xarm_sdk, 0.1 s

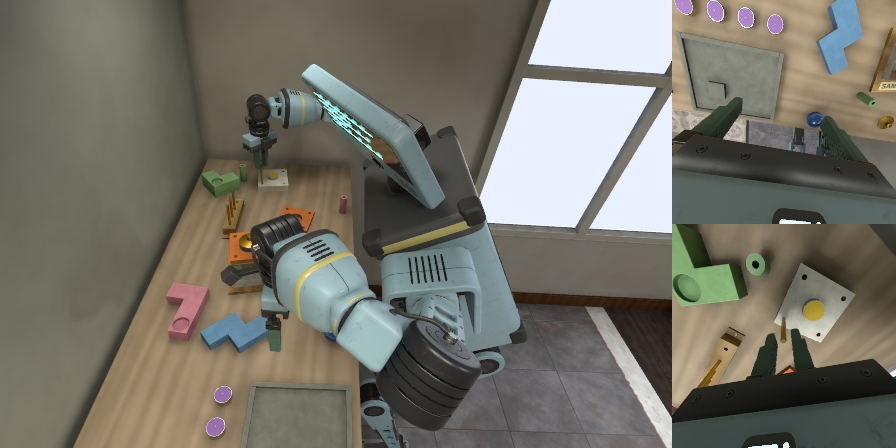R 555 -453 932, 0 0 -100, -64 -77 0, 21. L 365 296 1058, 0 0 -100, 0 -100 0, 110. Base. Camera 275 786 1717, 0 -77 -64, -100 -5 7
right.set_servo_cartesian([554.7, -453.2, 931.6, -179.9, -0.2, -40.1])
right.set_gripper_position(160)
left.set_servo_cartesian([364.5, 295.6, 1057.6, -180.0, 0.0, 0.0])
left.set_gripper_position(850)
base.move(0.0, 0.0, 0.0)

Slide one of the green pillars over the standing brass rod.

right.set_servo_cartesian([542.8, -435.8, 961.7, -180.0, -0.1, -40.1])
left.set_servo_cartesian([364.6, 295.7, 1057.6, -180.0, 0.0, 0.0])
base.move(-0.2, 0.0, 0.0)
